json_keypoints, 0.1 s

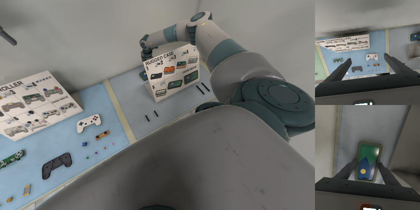R 707 -318 20, -1 0 -100, -100 -6 1, 87. L 697 283 469, 0 0 -100, 0 -100 0, 128. Base. Head -32 63. Camera 112 -33 699, 38 -24 -89, -52 -85 0
{"right": {"points": [707.6, -318.0, 139.9, 760.1, -314.5, 19.4, 653.0, -321.1, 20.3]}, "left": {"points": [697.0, 282.8, 588.6, 696.7, 208.9, 468.6, 696.8, 356.9, 468.6]}, "base": [0.0, 0.0, 0.000], "head": [-0.550, 1.101]}

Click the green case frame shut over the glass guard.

{"right": {"points": [707.3, -318.4, 137.8, 754.9, -315.1, 17.4, 657.6, -321.2, 18.2]}, "left": {"points": [696.7, 283.0, 588.6, 696.5, 209.0, 468.6, 696.5, 357.0, 468.6]}, "base": [0.0, 0.1, 0.000]}
